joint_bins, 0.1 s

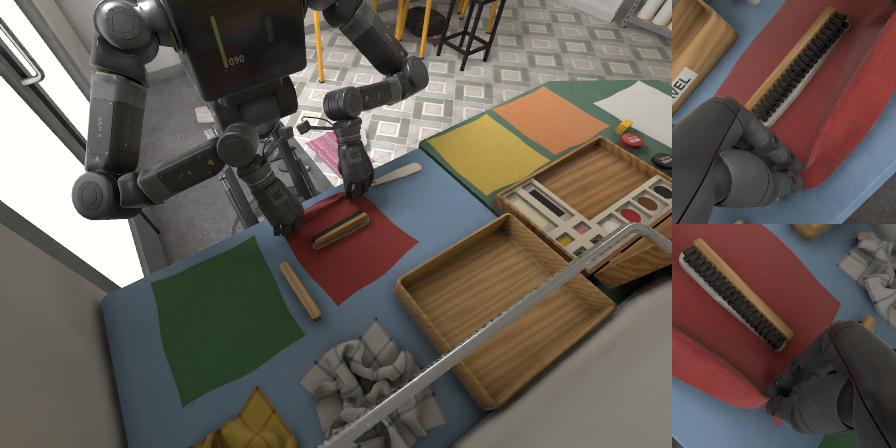R joints 43 36 -56 126 34 -91 52, 389 -95 48, -14 0 -99, 96 26 -13, 0, tips 15 39 125, 22 50 125, 5 49 126, -12 47 122, -27 48 109. L joints 34 37 -61 130 16 -87 56, 365 86 16, -1 0 -100, -97 25 1, 0, tips 15 -39 126, 22 -52 126, 4 -50 126, -12 -47 122, -27 -49 110. Torso joints 267. Base. Camera 824 -219 663, -50 28 -82, 52 85 -2

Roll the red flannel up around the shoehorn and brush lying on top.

128 128 128 128 128 128 128 1 128 128 128 128 128 128 128 128 128 128 128 128 128 128 128 130 128 129 129 131 125 127 0 128 125 126 128 129 127 128 129 127 128 128 128 128 128 128 128 128 128 128
